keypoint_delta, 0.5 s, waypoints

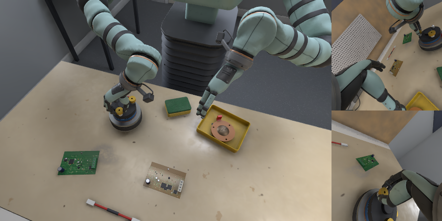R -143 489 338, 0 100 0, -99 0 -16, 17, tips 14 25 104, 18 54 105, 3 54 105. L 133 400 310, -1 100 -1, 63 1 77, 81, tips 13 16 100, 18 -95 101, 3 -95 102. Base. Camera 1353, 1 82 57, 100 -2 0

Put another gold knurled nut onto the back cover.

R500500501501500514499500489t500497500i500503500m500503500 L500500500497500497503500504t500500500i500499499m500500500 B500500500
